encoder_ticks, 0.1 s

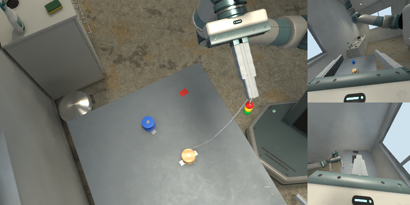R joints 116 33 -34 70 -83 98 1, 613 -206 1682, 53 73 -44, 81 -59 0, 0. L joints 43 23 -11 105 -64 84 -48, 543 68 1238, -18 -98 -7, -97 19 -16, 128. Torso joints 771. Camera 929 -123 2305, -24 -34 -91, -65 75 -11
3371,2424,1662,2845,1102,3163,2056,0,2535,2311,1922,3244,1321,3001,1500,128,771

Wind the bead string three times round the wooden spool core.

3358,2402,1627,2787,1027,3097,2019,0,2535,2311,1922,3245,1321,3001,1501,128,771
